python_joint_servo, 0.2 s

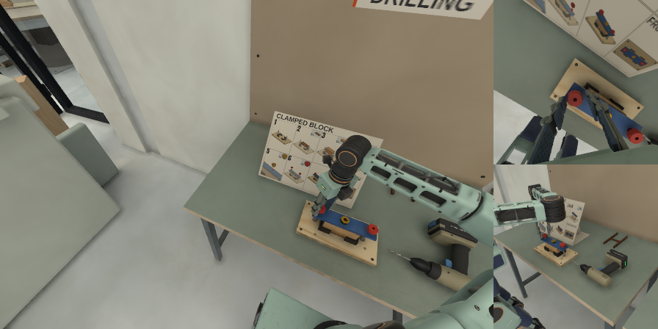R joints 47 90 88 119 -91 88 -157, 439 87 118, 0 0 -100, 76 -65 0, 46. Torso joints 414. Base. Head 26 49. Camera -10 169 768, 59 29 -75, 43 -90 0
arm.servo_j([0.812, 1.571, 1.539, 2.080, -1.583, 1.540, -2.738])
arm.gripper.move(0.046)
torso.move(0.414)
base.move(0.000, 0.000, 0.000)
head.move(0.449, 0.849)

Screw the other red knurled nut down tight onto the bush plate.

arm.servo_j([0.811, 1.559, 1.531, 2.079, -1.575, 1.528, -2.913])
arm.gripper.move(0.021)
